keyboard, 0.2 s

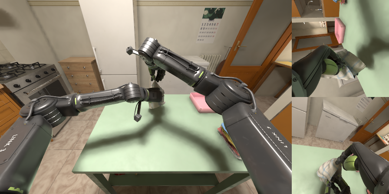R 43 245 515, -3 98 17, 48 -14 87, 0, tips 11 56 119, 21 42 122, 3 61 125, -13 48 122, -27 50 109. L 46 352 466, -3 64 77, -100 0 -3, 0, tips 15 -43 124, 22 -52 126, 3 -48 126, -12 -47 122, -28 -49 109. Base. Camera 1309, 0 58 81, 100 0 0

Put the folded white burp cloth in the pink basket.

R> d3 w1 q6 l1 L> d1 r1
